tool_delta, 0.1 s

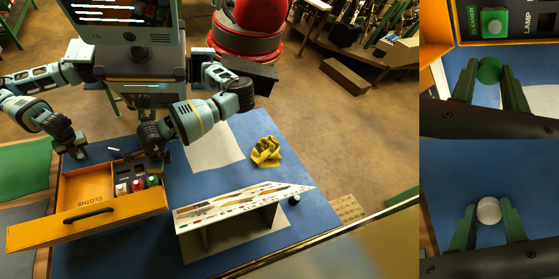R -522 796 489, 0 100 -1, 84 1 54, 29. L -138 679 361, 0 100 1, -6 -1 100, 29. Base. Camera 812, 5 80 60, 100 -6 0

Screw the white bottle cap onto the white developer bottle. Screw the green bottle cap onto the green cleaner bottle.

R500500500500500500472 L532499500500501493472 B500500500
